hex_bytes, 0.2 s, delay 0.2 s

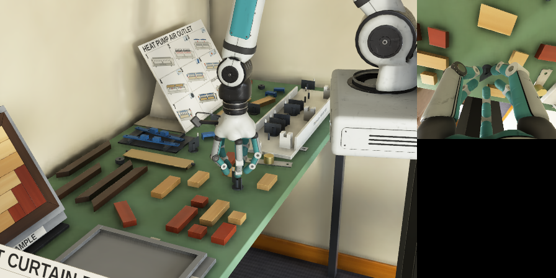R 52 630 1278, 0 100 0, 91 0 41, 35, tips 0 -25 146, 25 -8 147, 15 21 147, -15 21 147, -24 -8 147. Base. Camera 688, -1 40 92, 100 3 0

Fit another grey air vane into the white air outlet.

7FC801856800800800ECE8008008008008008007EE7F27F880080080081A8097F7800800800
